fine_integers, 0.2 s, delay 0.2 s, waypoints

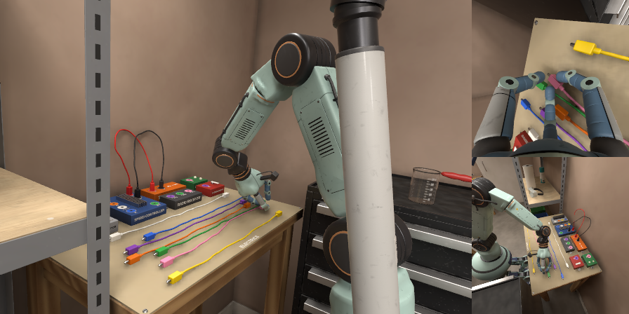R 331 -299 25, -20 -68 -71, 21 68 -70, 22, tips 0 -19 146, 17 10 147, -17 9 147. Base. Camera -112 595 356, 53 -83 -19, -83 -55 8
33076,-29938,2455,-4080,-27816,11486,2205,0,-1876,14623,1682,1003,14672,-1658,869,14655,0,0,0

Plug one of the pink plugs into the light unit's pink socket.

33161,-29699,1903,-4130,-27852,11393,2254,0,-1883,14622,1662,958,14620,-1631,961,14637,-53,51,-2
